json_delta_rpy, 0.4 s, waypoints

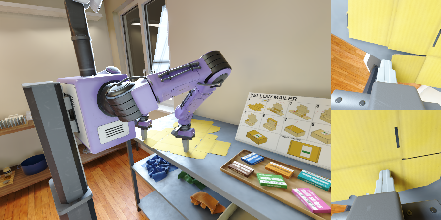R 424 -145 15, 1 -1 -100, 29 -96 1, 0. L 341 128 33, -2 6 -100, 28 -96 -7, 0. Base. Camera -155 -670 469, 63 73 -27, 74 -67 -8

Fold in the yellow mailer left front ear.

{"right": {"position": {"x": -0.5, "y": 0.3, "z": -5.9}, "rotation": {"roll": 0.5, "pitch": 0.3, "yaw": 0.0}}, "left": {"position": {"x": 15.2, "y": -46.3, "z": 45.7}, "rotation": {"roll": -0.9, "pitch": -0.4, "yaw": -1.0}}, "base": {"forward": 0.2, "left": 0.0, "turn_left": 0.0}}
